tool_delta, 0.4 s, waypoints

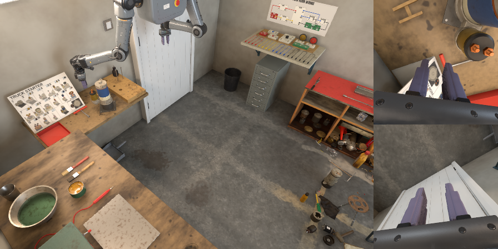R -179 948 1944, 0 100 0, -87 0 -49, 35. L -783 1072 1464, -2 100 1, 32 2 -95, 26. Base. Camera 1266, 1 72 70, 100 -1 0

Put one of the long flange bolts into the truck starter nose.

R500500500 L500500500500500500500 B521377499
